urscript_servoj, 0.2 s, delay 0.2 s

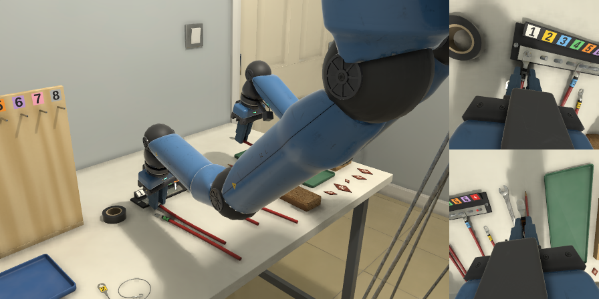R joints 14 30 92 1 -106 -4, 628 -348 123, 27 -5 -96, -17 -99 0, 9. L joints -20 38 59 4 -77 13, 684 -20 24, 30 -18 -94, -14 -98 15, 17. Torso joints 630. Camera -50 678 584, 54 -75 -38, -81 -59 0
servoj([0.2464, 0.5262, 1.6108, 0.0230, -1.8572, -0.0646]) # right
rq_move(231) # right
servoj([-0.3475, 0.6631, 1.0341, 0.0719, -1.3490, 0.2301]) # left
rq_move(209) # left
set_torso([0.630])

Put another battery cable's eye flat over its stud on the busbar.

servoj([0.2463, 0.5266, 1.6114, 0.0228, -1.8594, -0.0646]) # right
rq_move(255) # right
servoj([-0.3442, 0.6626, 1.0724, 0.0731, -1.3877, 0.2296]) # left
rq_move(199) # left
